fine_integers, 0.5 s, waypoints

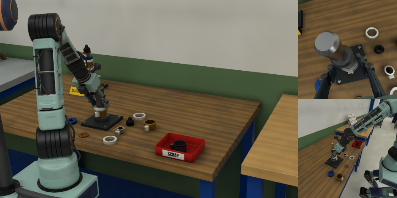R 543 163 97, 52 -1 -86, -2 -100 0, 57. Base. Camera -905 -821 818, 82 42 -38, 44 -90 -4
54289,16278,9657,30178,-340,8427,5682,0,0,0

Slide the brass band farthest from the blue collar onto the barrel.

54062,16329,9948,30250,-262,8424,7401,5,-26,-1
